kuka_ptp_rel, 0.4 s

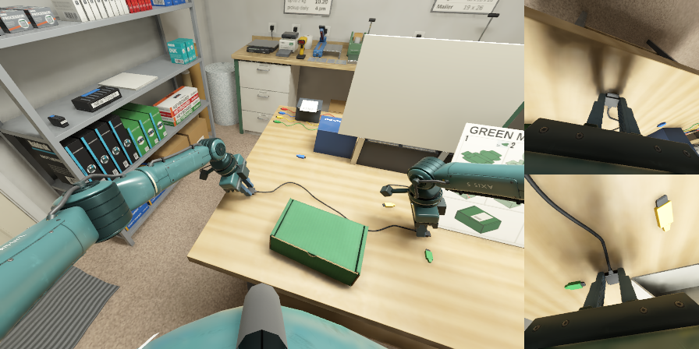R joints 87 52 -123 76 -99 69 -41, 469 -452 19, -10 -32 -94, 95 -32 1, 23. L joints 65 11 -75 42 87 -58 -80, 621 45 22, 14 -44 -89, 96 -16 23, 23. Torso joints 479. Base. Head 0 43. Camera 112 0 562, 73 0 -68, 0 -100 0

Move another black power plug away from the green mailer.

R: PTP_REL {A1 0.06, A2 0.13, A3 0.06, A4 0.06, A5 0.08, A6 -0.07, A7 -0.13}
R: GRIP(39.6)
L: PTP_REL {A1 -0.05, A2 0.10, A3 0.12, A4 -0.03, A5 0.18, A6 -0.16, A7 -0.69}
L: GRIP(40.7)
